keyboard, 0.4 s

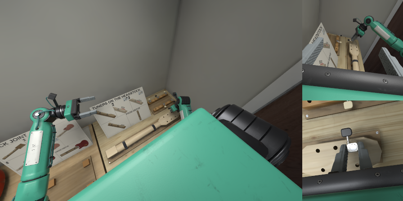R 190 745 489, -18 95 28, 85 0 53, 21. L -318 448 329, 89 14 43, 44 -14 -89, 110. Base. Camera 1703, 0 78 62, 100 0 0

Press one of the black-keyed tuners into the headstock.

R> a1 f8 s1 x21
